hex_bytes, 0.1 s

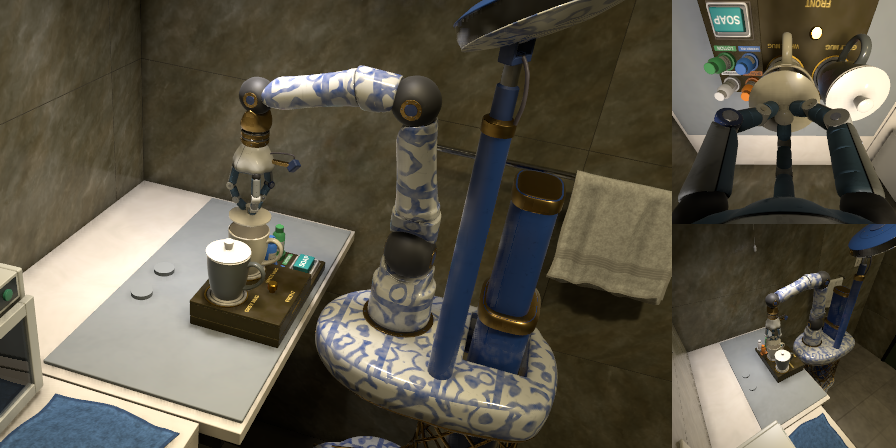R -102 738 1380, 1 100 0, -71 0 -70, 16, tips 0 -15 146, 14 8 146, -15 9 146. Base. Camera 1798, 6 48 87, 99 -11 0

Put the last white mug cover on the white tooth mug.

806800830800800800FCA800800800800800800800800800800800800
